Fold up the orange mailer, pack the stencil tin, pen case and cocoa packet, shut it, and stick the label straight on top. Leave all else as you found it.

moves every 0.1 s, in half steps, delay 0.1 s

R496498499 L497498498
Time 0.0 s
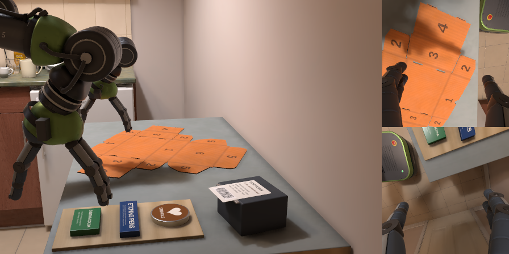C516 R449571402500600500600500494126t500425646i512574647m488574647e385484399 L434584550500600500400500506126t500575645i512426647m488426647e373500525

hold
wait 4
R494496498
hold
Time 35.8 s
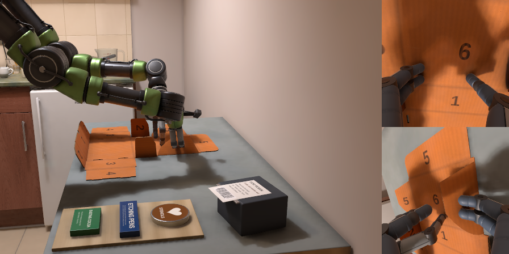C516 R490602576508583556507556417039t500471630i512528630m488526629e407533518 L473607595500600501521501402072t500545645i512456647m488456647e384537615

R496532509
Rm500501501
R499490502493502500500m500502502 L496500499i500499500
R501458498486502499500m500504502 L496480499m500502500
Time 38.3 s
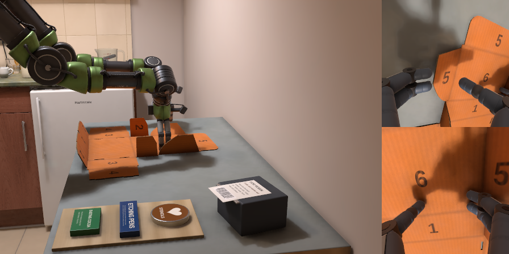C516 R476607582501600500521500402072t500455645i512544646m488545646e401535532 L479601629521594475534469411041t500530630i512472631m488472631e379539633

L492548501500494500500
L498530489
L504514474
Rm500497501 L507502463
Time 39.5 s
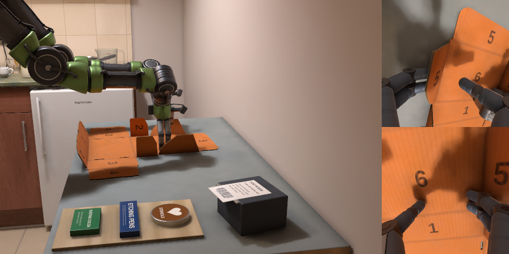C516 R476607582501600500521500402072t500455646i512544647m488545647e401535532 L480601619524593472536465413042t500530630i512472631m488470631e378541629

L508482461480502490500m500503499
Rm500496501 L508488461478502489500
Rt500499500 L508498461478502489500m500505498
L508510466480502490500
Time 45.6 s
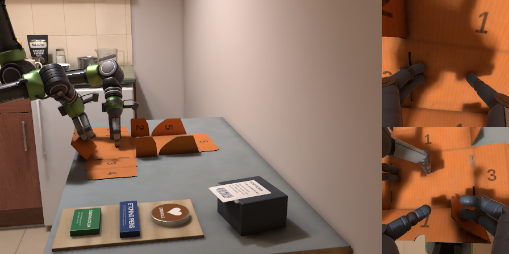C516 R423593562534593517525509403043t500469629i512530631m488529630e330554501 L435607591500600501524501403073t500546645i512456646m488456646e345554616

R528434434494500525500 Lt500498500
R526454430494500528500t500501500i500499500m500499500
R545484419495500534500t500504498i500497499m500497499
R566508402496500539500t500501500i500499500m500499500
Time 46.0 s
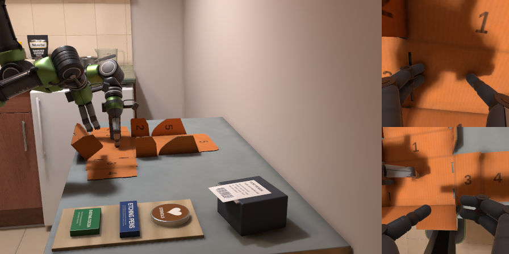C516 R428585550519597515524510403041t500470629i512529630m488528630e340556507 L435607591500600501524501403073t500546645i512456646m488456646e345554616

R582522391497500542500t500505498i500496499m500497499 Li500503501
R579536389498500536500t500499501i500500501m500501500 Lm500505501
R564560396498500523500m500501501
R548582401
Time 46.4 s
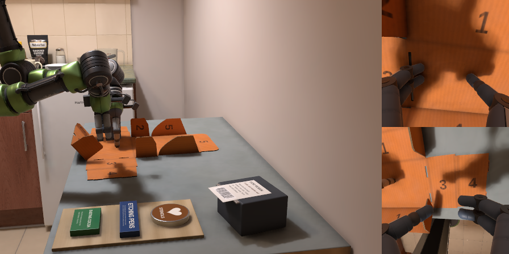C516 R440591532499599514521514403038t500472629i512528631m488527630e360555509 L435607591500600501524501403073t500545645i512456647m488455647e345554616

R538596407 Lt500498501
R529586422 Lm500506501
R518556451 Li500504500
hold
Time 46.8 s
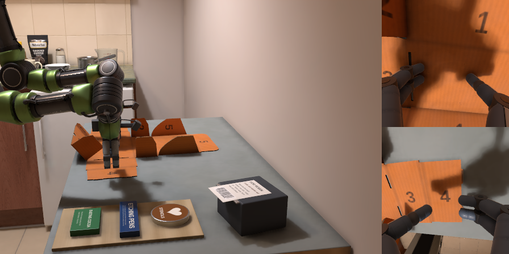C516 R445605519497599514521514403040t500471629i512528631m488528631e366554506 L435607591500600501524501403073t500545646i512456647m488455647e345554616

Lm500506500
hold
R500500500 Lt500498500
R500502500
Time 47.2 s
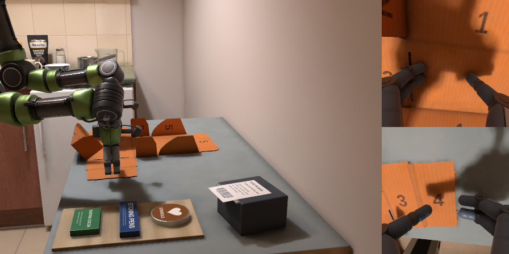C516 R446606518497599514521514403040t500471629i512528631m488528631e366554506 L435607591500600501524500403072t500545646i512457647m488456647e345554616

R500516500 Lm500506500
R500530503 Li500502500
R499534504
R501526506
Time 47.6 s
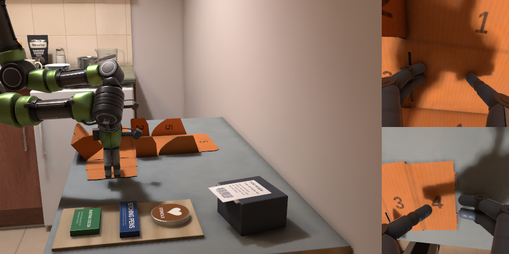C516 R446609518497599513521514403040t500471629i512528631m488528631e366554506 L435607591500600501524501403072t500545645i512457646m488455646e345554616

R499514512 Lm500507501
R496506519
R496502519 Lt500497501i500502501
R497500515
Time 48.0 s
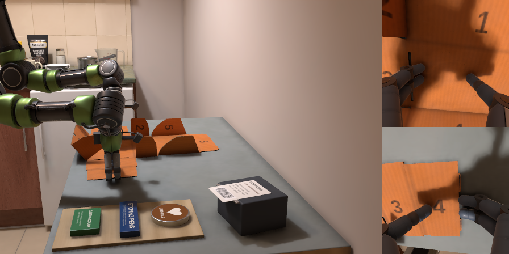C516 R445611520497599513521513403041t500471629i512529631m488529631e365554506 L435607591500600501524501403072t500545645i512457646m488455646e345554616

R497494510i500499499
R496484509502498501500i500497499m500497499
R497468510509498501500m500496499 Lt500498500i500502500m500508500
R496454512515500503500i500495498
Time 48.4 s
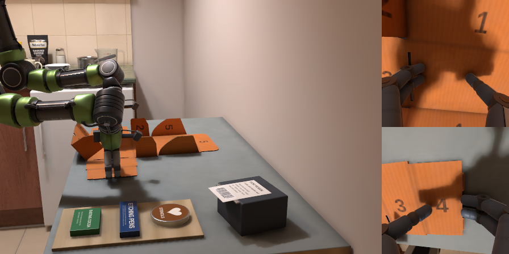C516 R445609521497599514521514403044t500471629i512532631m488532632e365554506 L435607591500600501524500403072t500544646i512456647m488455647e345554616

R495446521521500505500m500494498 Lm500509500
R493444530524500505500i500493498m500493498
R490448537521498505500i500492498m500492498
R490454545518498503500i500490498m500490498 Lt500499500
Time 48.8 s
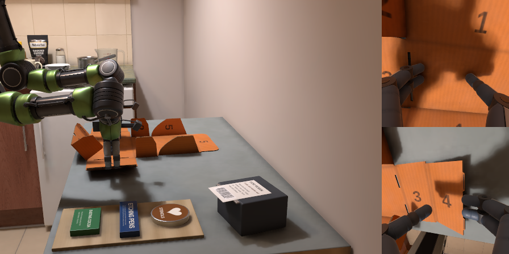C516 R445599524495597525520526406045t500471629i512532631m488533631e366554506 L435607591500600501523501403072t500544645i512456646m488455646e345554616

R487466548514498501500i500490498m500490498
R488476543512500497500i500491499m500490499 Lm500510500
R493478520509500491500i500494500
R501478491504500488500i500497501
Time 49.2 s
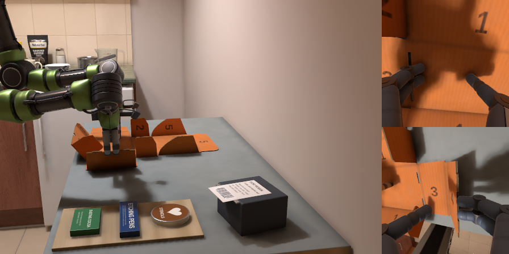C516 R443594530496595531522531407035t500471629i512523629m488523628e364554507 L435607591500600501523501403072t500546645i512457646m488456646e345554616

R509494457500500483500i500502501m500501501 Li500501501m500509501
R514520433499500482500i500505501m500505501
R514552431499500494500i500505501m500506501 Lt500497501i500500501m500508501
R512574442499500509500i500504501m500505501
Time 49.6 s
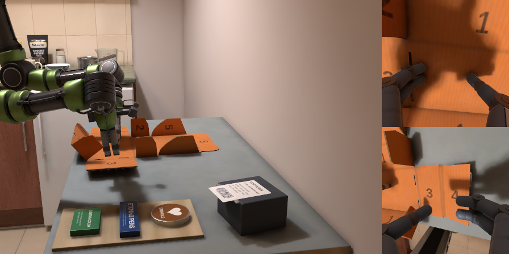C516 R445596522504595531524529407038t500471629i512526630m488525630e363554505 L435607591500600501523501403072t500546645i512457647m488457647e345554616

R508578469499500519500
R503570492497500520500 Li500500501
R501546506
R498524506497500508500 Li500499500
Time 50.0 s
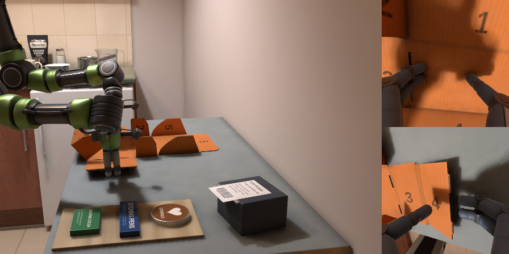C516 R446607518495595531521531407040t500471629i512528630m488528630e369553504 L435607591500600501523501403072t500545646i512457647m488456647e345554616

Lm500508500
hold
hold
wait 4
R495500516 Lt500498500
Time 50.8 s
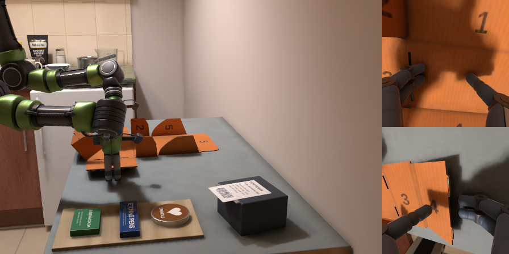C516 R446608518494595530521531407040t500471629i512528630m488528630e369553504 L435607591500600501523500403072t500545646i512457647m488456646e345554616

R493502530496500499500 Li500498501
R489500542494500498500 Lm500507501
R490496545491500499500
R490476540 Lt500498500
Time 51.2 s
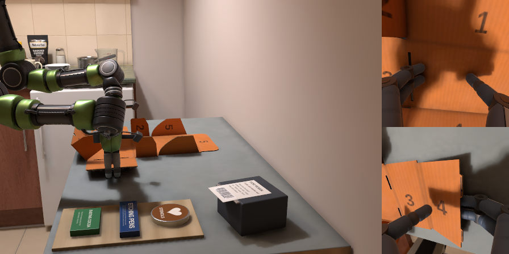C516 R444608524494596527521528406040t500471629i512528630m488528630e367554506 L435607591500600501523501403071t500545645i512456647m488456647e345554616

R491452536498500499500 Li500498500m500507500
R492422541510500497500
R488404551520500497500
R483400564528498496500
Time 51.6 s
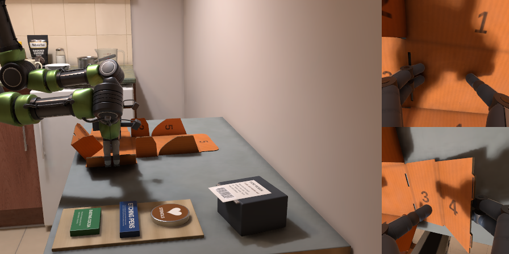C516 R443598530495595530521530407040t500471629i512528631m488528630e364554507 L435607591500600501523501403072t500545645i512456646m488456646e345554616

R481406573531498495500
R480420582528498498500
R479434586522500501500
R478452591516500502500m500499500
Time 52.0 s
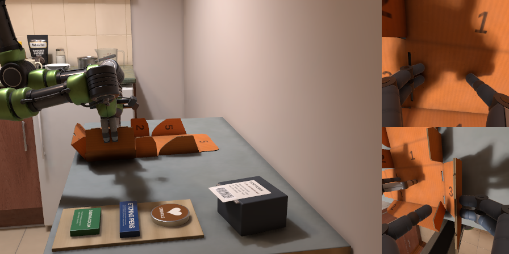C516 R440584544497590544522544413041t500471629i512529631m488529630e361555508 L435607591500600501523501403072t500545645i512456646m488456646e345554616

R481466587509500501500
R484480565i500499500
R492490531500500500500m500498500 Lt500499501
R505494476494500495500
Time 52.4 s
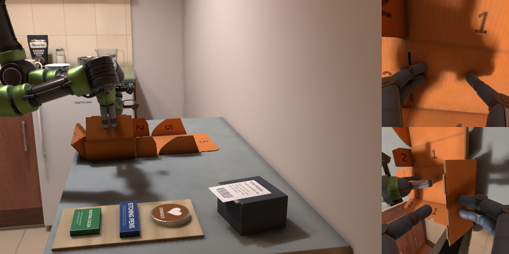C516 R437579555496588547522547414040t500471629i512528631m488529631e359555509 L435607591500600501523501403072t500545645i512456646m488456646e345554616

R516494430487502488500 L499510502
R522480412477504478500 L499482502m500507501
R520472425468506472500t500496501i500505501m500503501 L495448504498498499500t500496496i500503495m500508495
R510478490465504477500t500488512i500513512m500514513 L479410519495488489500t500489485i500512485m500510484
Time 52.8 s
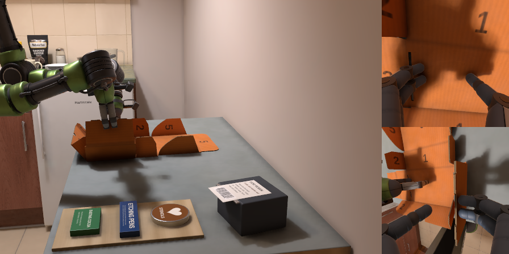C516 R441577543506593537525535410041t500470629i512528631m488528631e359555508 L435605591500600500524500403067t500544645i512456646m488462646e345555616

R500494554462504487500t500486516i500516516m500517516 L454394536493474480500t500489484i500512485
R493512601462504497500 L430414545490460473500t500492489i500508491m500503491
R491528620466504502500t500494506m500506507 L413444545490448470500t500491497i500506498m500503499
R492550616469504509500t500498502m500501504 L402478542488438469500t500499498i500502498m500501498
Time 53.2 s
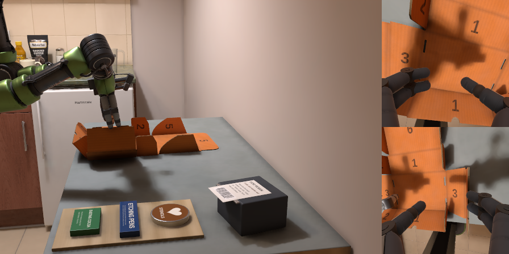C516 R441578554511598516524513404073t500456645i512545646m488547646e360555512 L426590597513599497541491409045t500532631i512469633m488469632e327556618

R493570604472504512500 L396500538486430468500t500495497i500503498m500503498
R495590578478502513500i500498500m500498501 L391514534485428467500t500502498i500499498m500499498
R494600552486502512500i500499500m500497499 L390518531486428468500
R494594528m500498498 L402516530490436470500i500499500
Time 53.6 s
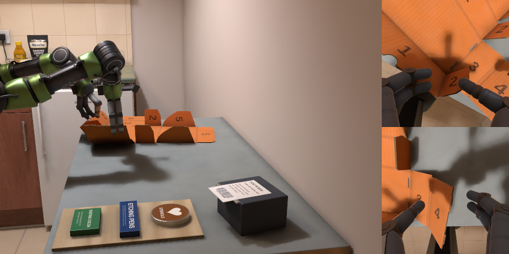C516 R440591569503600501522501402072t500455645i512544647m488545648e365554517 L409592603532595498570475434042t500530629i512470631m488471631e293549618

R496578512496500505500 L417514526492446474500
R498566506m500500499 L429512522492454477500
R500554503500500503500 L448508517494466481500
R500544500 L470504508495480486500
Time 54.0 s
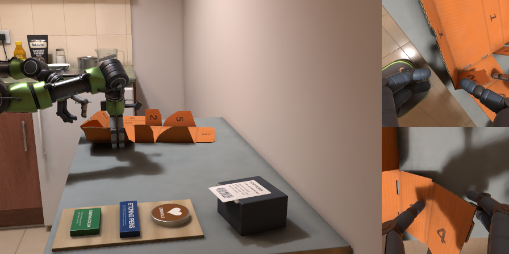C516 R440603571500600500522500402072t500455645i512544647m488544647e365554517 L397594608544590505582462458044t500531629i512470631m488470631e274538626

R498536499
R498532499 L496500499
R498526499
Rt500499500
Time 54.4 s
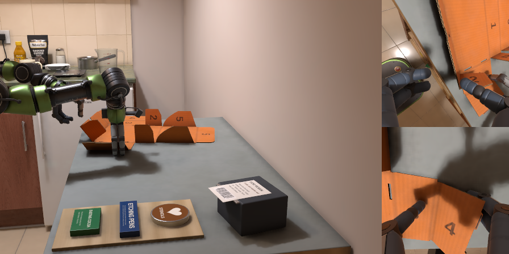C516 R440607571500600502522502402071t500456645i512544647m488544647e365554517 L395594608546588505582459461044t500531629i512470631m488470631e272536629

hold
hold
Rt500498501
Ri500499500
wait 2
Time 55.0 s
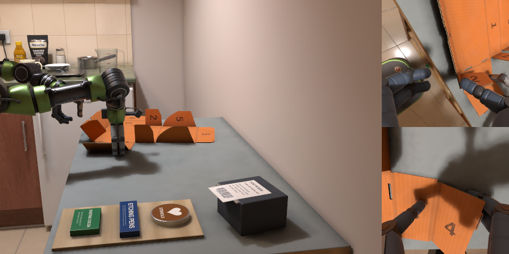C516 R440608571500600502522502402071t500456645i512544646m488544646e365554517 L395594608546588505582459461044t500531629i512470631m488470631e272536629

L504500501
L504502501
Rt500497501i500499500
hold
Rt500497502
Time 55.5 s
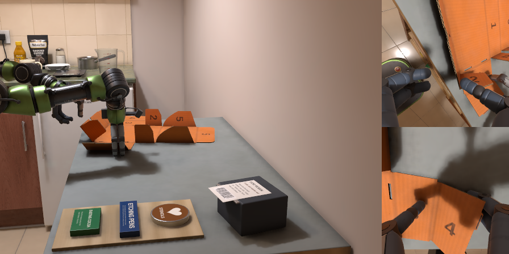C516 R440608571500600502522502402071t500456645i512544646m488544646e365554517 L395594608546588505582459461044t500531629i512470631m488470631e272537629

hold
hold
R498502493t500493501i500502500m500504500
R498484489t500492501i500503501m500505501
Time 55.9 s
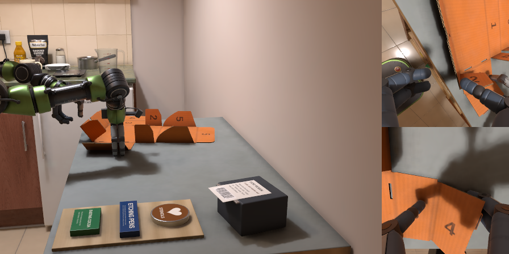C516 R440607570500600503522503402072t500455646i512544646m488544647e365554517 L396594608546588505582459461044t500531629i512470631m488470631e272537629

R497450480t500492500i500503500
R498412476m500501500
R497384480t500503500i500495500m500495500
R496378495498504499500t500516499i500487499m500486499
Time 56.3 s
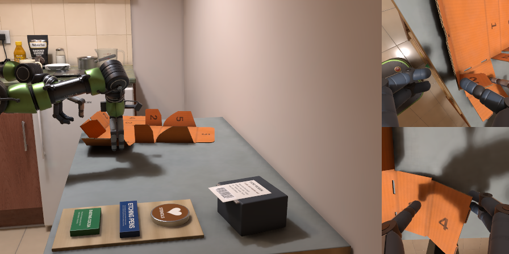C516 R440596567500600501521501402082t500448646i512546647m488547647e365554516 L396594608546589505583459461044t500531629i512470631m488470631e272537629

R496400519500526497500t500502499i500498500m500497500
R494428542500548497500t500502499i500501500
R492456566501558496500t500498499
R490470585501554496500
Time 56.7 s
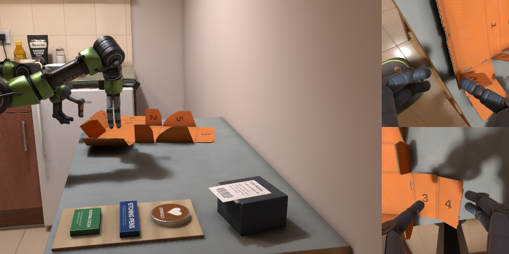C516 R439582573502600500501500400072t500454646i512543647m488543647e365554518 L396594608546589505583459461044t500531629i512470631m488470631e272537629

R492484606t500501500
R495494622500510500500
R496504634502496501500
R497512636500490503500
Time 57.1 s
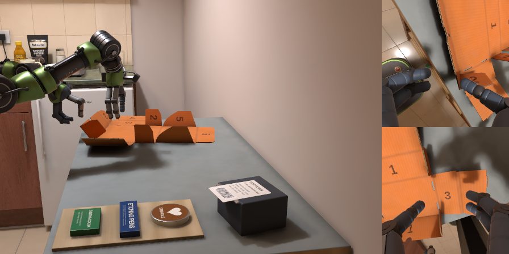C516 R439581592502600499488500401071t500455645i512543647m488544647e369552526 L396594608546588505583459461044t500531629i512470631m488470631e272537629

R495538625500488503500
R493568608502488504500
R493600574
R495616544
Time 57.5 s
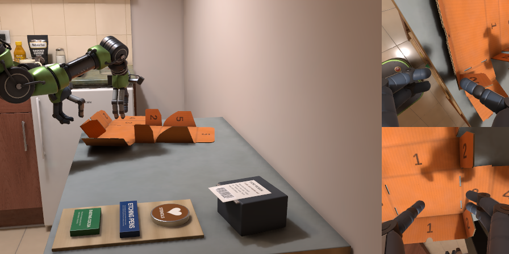C516 R438590611500600499494499400071t500455645i512543647m488544647e375548535 L396594608546589505583459461044t500531629i512470631m488470631e272537629

R498608516
R498584503501498498500
R498558499
R497540498
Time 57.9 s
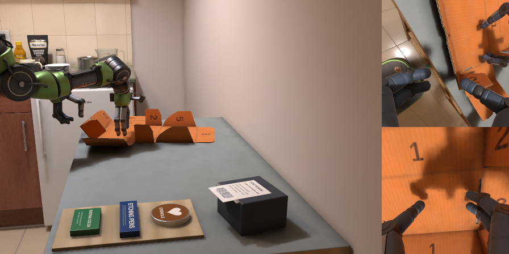C516 R438606613500600500495500400071t500455645i512543647m488544647e375547536 L396594608546589505583459461044t500531629i512470631m488470631e272537629

hold
R498512496
Rm500499500
R498512496502500501500
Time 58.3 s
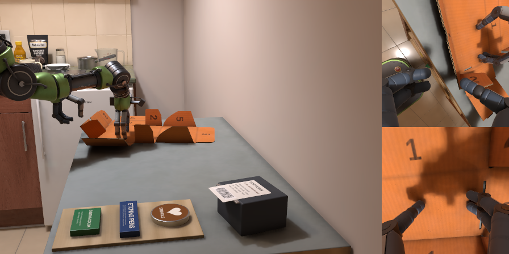C516 R438607614501600500496500400072t500455645i512544646m488545646e375547536 L396594608546588505582459461044t500531629i512470631m488470631e272537629

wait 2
R499510484502498501500
R500508470500496500500
R501508448500492500500m500499501
R500508428500490500500i500502501
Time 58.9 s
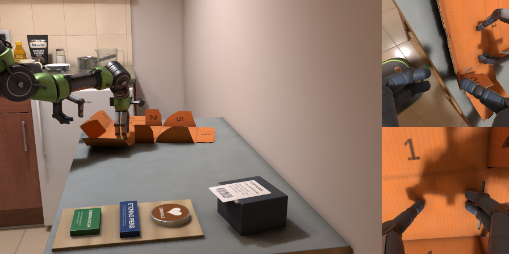C516 R438607611501600500497500400070t500454645i512542646m488541646e374548534 L396594608546588505583459461044t500531629i512470631m488470631e272537629

R501508411502488501500i500503501
R501508404502486501500m500505501
R500510398500484500500i500504501m500506501
R500508398500484500500i500502500m500508501
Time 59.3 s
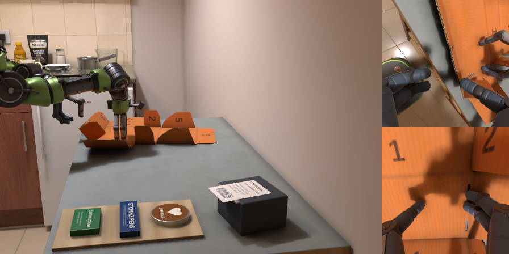C516 R439607597500600500505500400069t500455646i512543647m488538646e371551527 L396594608546588505582459461044t500531629i512470631m488470631e272537629

R501508397500484500500m500509501
R500508398500484500500m500510501
R500508401500486500500i500503499m500511501
R501508407500486500500m500512501
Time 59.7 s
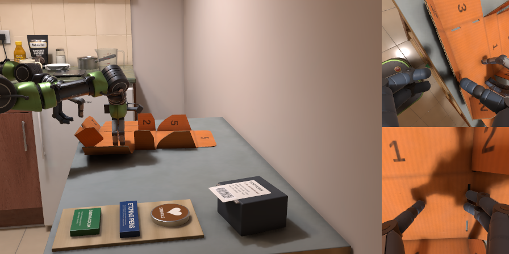C516 R439607582501600500513500401069t500455645i512544647m488539646e367553520 L396594608546588505582459461044t500531629i512470631m488470631e272537629

R501508421499488502500m500513501
R499510437i500501500
R498512459502494501500i500499500m500513500
R496516475m500514500
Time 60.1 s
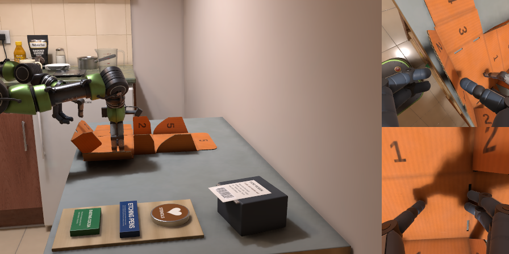C516 R440607571500600500518500402070t500455645i512545646m488541646e365554517 L396594608546588505582459461044t500531629i512470631m488470631e272537629

hold
Rm500515500
R497516490m500516501
Rm500517500
Rm500518501
hold
Rm500519500
Rm500520500
Rm500521500 L501498496
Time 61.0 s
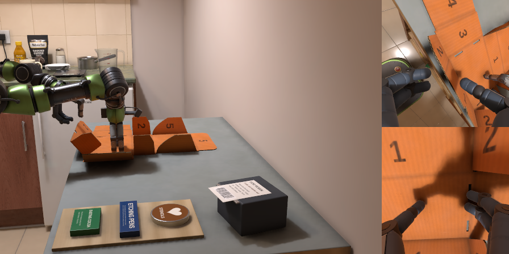C516 R440607571500600500519500402070t500455645i512545646m488541646e365554517 L396594608546588505582459461044t500531629i512470631m488470631e272537629

hold
Rt500499500m500522500
Rm500523500
hold
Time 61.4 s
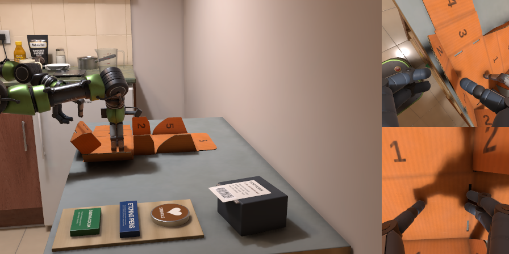C516 R440607571500600500519500402070t500455645i512545646m488541646e365554517 L396594608546588505582459461044t500531629i512470631m488470631e272537629

Rm500524500
Rm500524499
Rm500524499
hold
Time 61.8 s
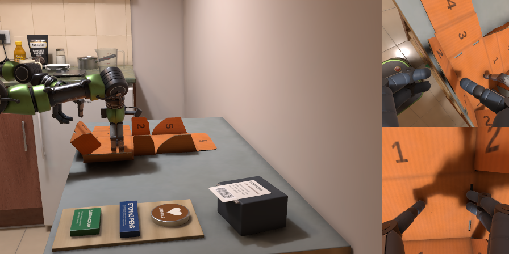C516 R440607571501600500519500402071t500456645i512545646m488544646e365554517 L395594608546588505582459461044t500531629i512470631m488470631e272537629

L501508506500502503500
L503522520
Rm500522499 L505532531499504504500
L510540537499506504500
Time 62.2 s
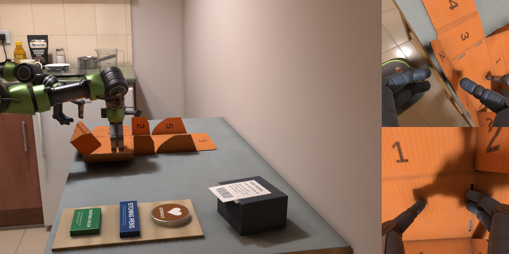C516 R440607571501600500519500402072t500456645i512545646m488544646e365554517 L395597611545589505583460460044t500531629i512470631m488470631e272537622

Rt500498500 L516542536500508503500
L529544528
Rt500498501 L537542520500504500500
Rt500498501m500518499 L544520515
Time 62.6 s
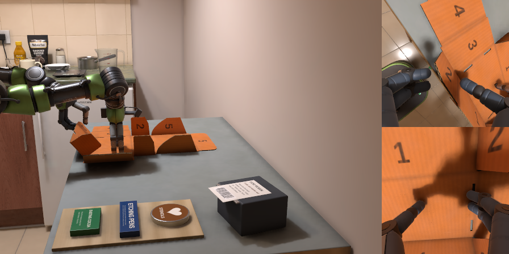C516 R440607571501600500519499402073t500455645i512545646m488547647e365554517 L399604616544590503582461458044t500531629i512470631m488470631e277541611

L545494513500502500500
Rm500517499 L547474510504512501500
Rt500497500 L552466503510524503500
Rm500516499 L557466490515538503500
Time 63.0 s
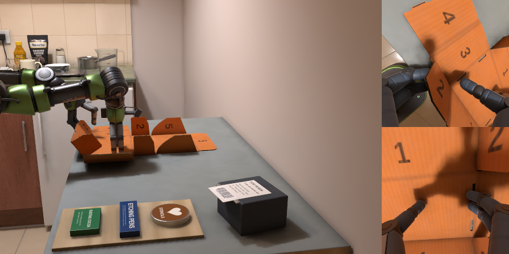C516 R439607571501600500519500402073t500455646i512545646m488547647e365554517 L407602618544590502579463452044t500531629i512470631m488470631e285545609

Rm500515500 L559468476519548504500
L553474462524560505500
Rt500497500m500514500 L543480447528570506500i500501499
L528486434529576504500
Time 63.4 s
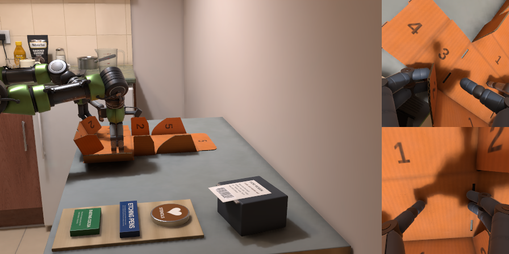C516 R440607571501600500519500402073t500455646i512545646m488547647e365554517 L415598613542591500561472426045t500531629i512469631m488470631e296550613

Rm500513500 L516490427528576506500
L506498428525568506500m500501500
Rm500512500 L498504432522556504500
L487508436516542499500
